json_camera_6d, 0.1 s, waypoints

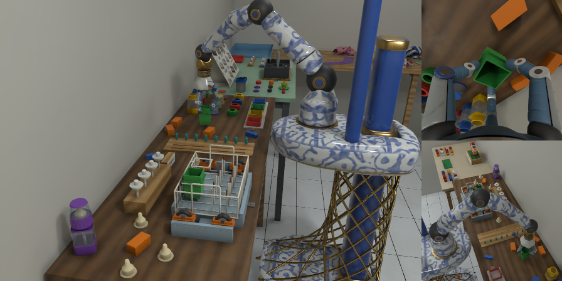R -29 -148 1785, 1 92 40, -100 1 -1, 53, tips 0 -32 146, 31 18 146, -31 17 146. Base. Camera 686, -1 -91 -41
{"arm": {"position": [-0.029, -0.148, 1.785], "rotation": [0.013, 0.403, -0.915, -1.000, 0.011, -0.009], "gripper": 0.053, "thumb": [0.000, -0.032, 0.146], "index": [0.031, 0.018, 0.146], "middle": [-0.031, 0.017, 0.146]}, "base": [0.000, 0.000, 0.000]}

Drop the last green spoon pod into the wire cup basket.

{"arm": {"position": [-0.029, -0.168, 1.743], "rotation": [0.012, 0.402, -0.915, -1.000, 0.012, -0.008], "gripper": 0.038, "thumb": [0.000, -0.022, 0.143], "index": [0.018, 0.011, 0.142], "middle": [-0.017, 0.010, 0.142]}, "base": [0.000, 0.000, 0.000]}
